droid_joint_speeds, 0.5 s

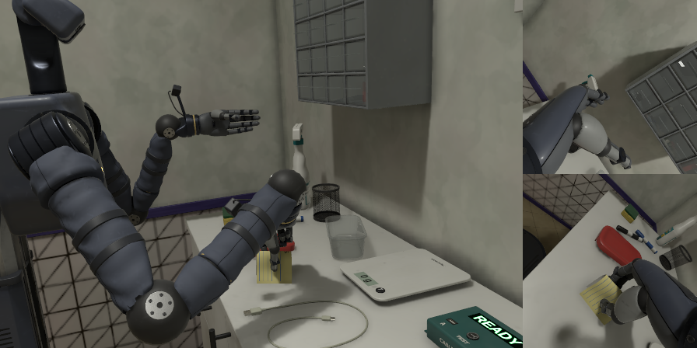R joints 26 36 -19 107 76 -93 -50, 460 -186 888, 2 1 -100, 7 100 1, 13, tips 16 35 123, 23 64 124, 6 62 124, -10 43 56, -22 42 51. L joints 16 21 -8 144 3 -67 114, 522 178 1175, 74 -67 2, -67 -74 4, 96, tips 15 12 123, 21 -106 124, 4 -106 125, -13 -107 122, -28 -104 102. Torso joints 692. Camera 202 -1037 1300, 27 93 -23, 95 -29 -7

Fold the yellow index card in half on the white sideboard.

[0.01, 0.00, 0.00, 0.00, 0.00, -0.01, 0.01, 0.92, 0.000, 0.006, -0.001, 0.000, -0.004, 0.000, 0.000, -0.004, 0.000, 0.000, 0.000, 0.000, 0.000, 0.000, 0.000, 0.00, 0.00, 0.00, 0.00, 0.00, 0.00, 0.00, 0.00, 0.000, 0.000, 0.000, 0.000, 0.000, 0.000, 0.000, 0.000, 0.000, 0.000, 0.000, 0.000, 0.000, 0.000, 0.000, 0.000]
